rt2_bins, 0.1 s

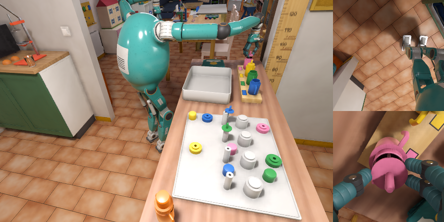R 561 -505 966, 0 0 -100, -97 23 0, 38, tips 0 -28 145, 12 27 146, -12 27 146. L 329 331 1099, 0 -1 -100, 0 -100 1, 126, tips 0 75 145, 12 -74 147, -12 -74 147. Base. Camera -668 -1205 1475, 44 66 -61, 81 -59 -6

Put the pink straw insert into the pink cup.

0 129 128 127 128 128 128 209 128 128 128 128 128 128 128 128 128 128 128 128 128 128 128 0 128 128 128 128 128 128 128 128 128 128 128 128
